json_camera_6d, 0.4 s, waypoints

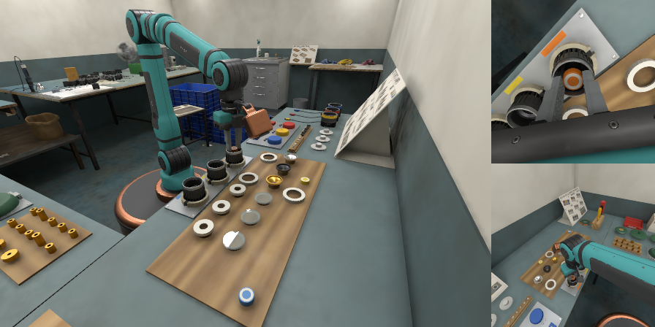R -40 -61 765, 2 87 49, 84 -28 47, 25. Camera 391, -2 -87 -49
{"arm": {"position": [-0.040, -0.061, 0.765], "rotation": [-0.545, -0.404, 0.735, 0.838, -0.281, 0.467], "gripper": 0.025}}

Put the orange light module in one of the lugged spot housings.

{"arm": {"position": [-0.040, -0.061, 0.765], "rotation": [-0.545, -0.404, 0.735, 0.838, -0.281, 0.467], "gripper": 0.040}}
